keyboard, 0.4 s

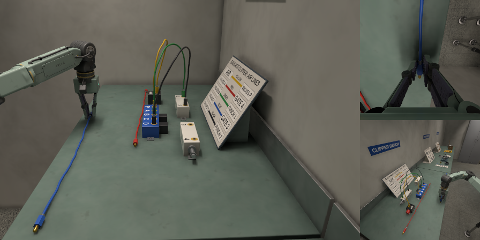R -347 417 1078, -1 100 9, -100 0 -10, 14. Base. Camera 452, 1 38 93, 100 -2 0

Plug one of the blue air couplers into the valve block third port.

> r32 x14
